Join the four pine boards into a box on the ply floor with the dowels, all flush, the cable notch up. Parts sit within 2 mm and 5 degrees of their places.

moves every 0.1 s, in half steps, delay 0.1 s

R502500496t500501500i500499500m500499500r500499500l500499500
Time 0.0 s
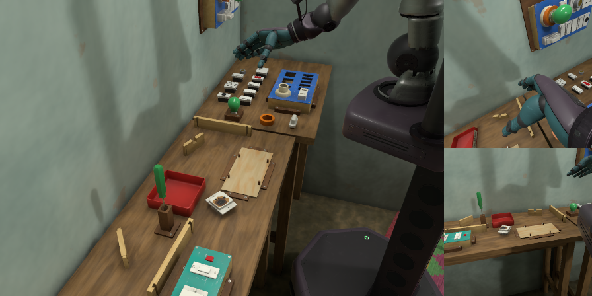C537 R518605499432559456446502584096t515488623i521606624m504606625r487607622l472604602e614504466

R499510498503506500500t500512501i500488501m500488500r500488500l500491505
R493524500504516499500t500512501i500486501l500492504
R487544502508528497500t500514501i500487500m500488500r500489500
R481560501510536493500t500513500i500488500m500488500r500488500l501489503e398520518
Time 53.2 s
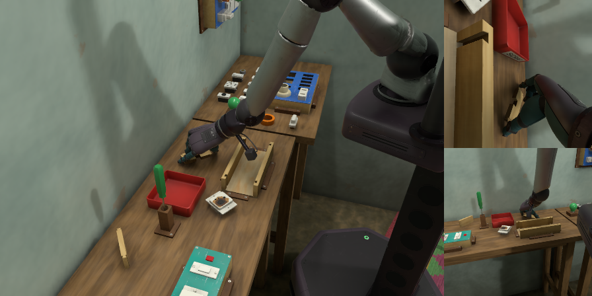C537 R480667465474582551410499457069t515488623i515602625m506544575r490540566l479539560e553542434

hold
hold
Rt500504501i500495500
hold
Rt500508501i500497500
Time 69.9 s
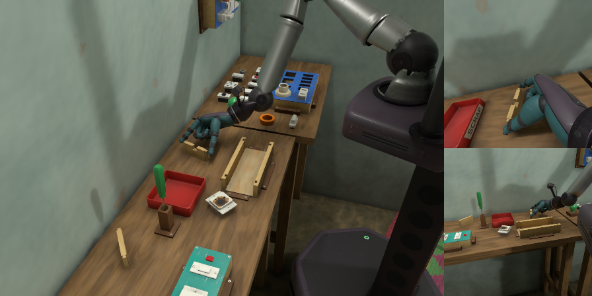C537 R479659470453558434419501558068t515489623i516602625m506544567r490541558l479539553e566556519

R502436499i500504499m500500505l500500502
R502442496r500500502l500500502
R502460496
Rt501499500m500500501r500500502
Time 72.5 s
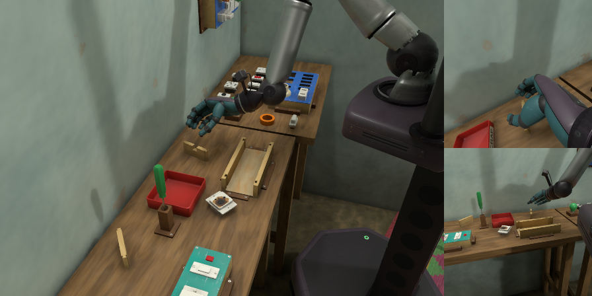C537 R480643468427555460452499588043t515516625i521572626m504576626r488577622l472576609e558541496

R519502475510584490500t500503500m500496500r500496499
R518502473511584485500t500503500
R516502474508582480500t500503499i500497499m500497499
R514502475506578474500t500501500i500499500m500499500r500499500
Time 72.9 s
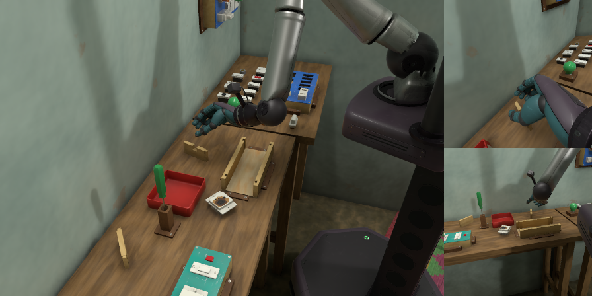C537 R482643466420560500496495600033t515522625i521570626m504570625r488571621l472573609e549545481

R513502476502572472500t500501500
R509502479499562471500i500501500m500501500
R507504483498550472500
R505508487497538478500
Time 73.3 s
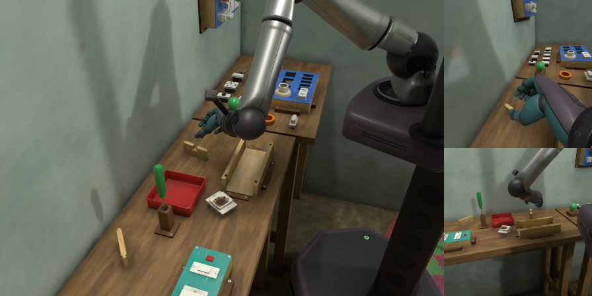C537 R484643464436571529533491594031t515524624i521569625m504570625r488570621l472573609e544551473

R506516491497526482500
R504520495498518490500
R503524498
R503520498
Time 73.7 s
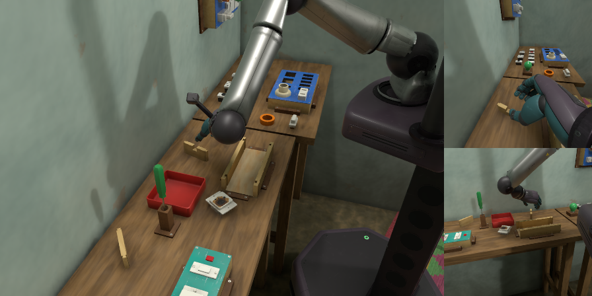C537 R485646463448577537546488588031t515524624i521570625m504570625r488570621l472573609e541555471

R504516499
hold
hold
hold
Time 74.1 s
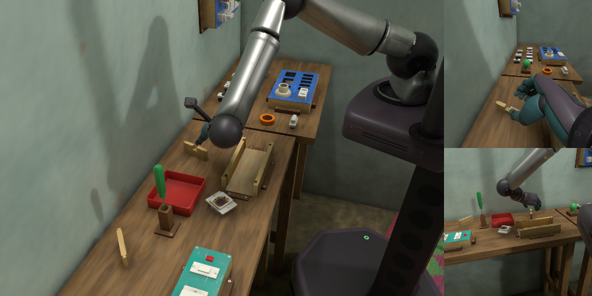C537 R485648463449577537547488588031t515524624i521570625m504570625r488570621l472573609e541556471

hold
hold
hold
R504502502
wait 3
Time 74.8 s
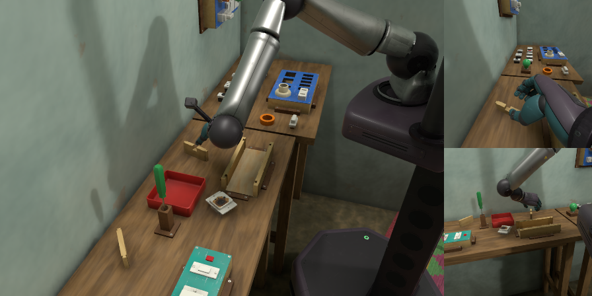C537 R485649463449577537547488588031t515524624i521570625m504570625r488570621l472573609e541556471

hold
R492504510
R482508520
R469518532500502497500
R464526535
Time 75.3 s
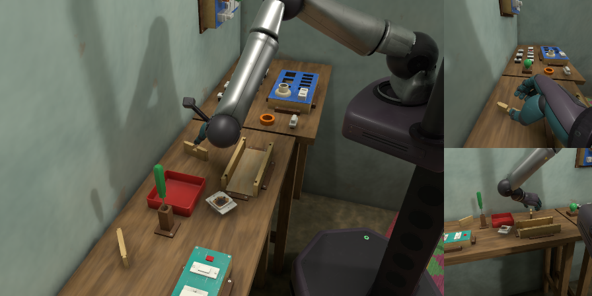C537 R483649465449577537547488588031t515524624i521570625m504570625r488570621l472573609e541557471

R464540532
R470550526500502500500
R478554518
R485550510
